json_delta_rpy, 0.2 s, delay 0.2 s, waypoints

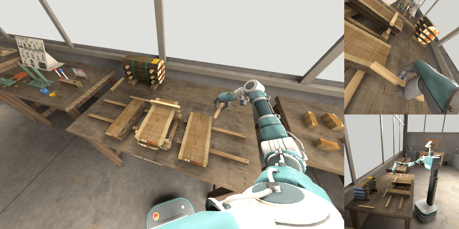R 545 -462 93, 1 1 -100, 73 68 2, 13, tips 15 33 124, 24 61 125, 6 60 125, -10 42 56, -22 42 51. Base. Head -15 50. Camera 127 -27 648, 62 -16 -77, -26 -97 0

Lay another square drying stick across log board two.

{"arm": {"position": {"x": 0.1, "y": -1.0, "z": -0.8}, "rotation": {"roll": 0.2, "pitch": -0.1, "yaw": -0.6}, "grip": 0.00, "thumb": {"thumb_x": 1.6, "thumb_y": 16.8, "thumb_z": -5.5}, "index": {"index_x": -1.5, "index_y": -7.5, "index_z": -2.5}, "middle": {"middle_x": -0.3, "middle_y": -7.6, "middle_z": -3.6}, "ring": {"ring_x": -0.2, "ring_y": 0.2, "ring_z": -0.2}, "little": {"little_x": 0.7, "little_y": -0.8, "little_z": 0.7}}, "base": {"forward": 16.2, "left": 114.5, "turn_left": -13.4}, "head": {"pan": 0.1, "tilt": 0.0}}
